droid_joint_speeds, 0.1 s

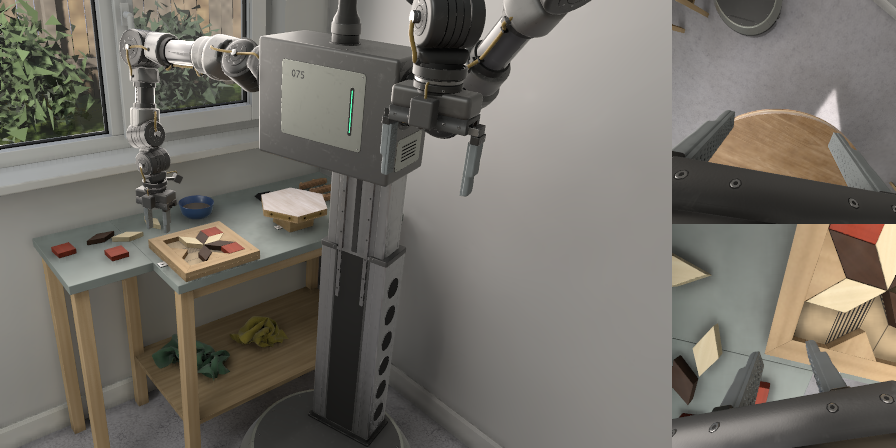R joints 36 93 -115 108 -11 -16 80, 107 -586 75, 0 0 -100, -20 98 0, 51. L joints -25 143 36 99 -79 45 131, 465 404 603, 0 0 -100, 0 100 0, 110. Torso joints 895. Base. Camera 1190 710 892, -77 -47 -43, -55 83 6

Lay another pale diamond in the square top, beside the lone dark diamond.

[-0.02, -0.08, 0.10, -0.79, -0.05, 0.72, 0.27, 0.54, 0.00, 0.00, 0.00, 0.00, 0.00, 0.00, 0.00, 0.00, 0.000, 0.000, 0.000, 0.00]
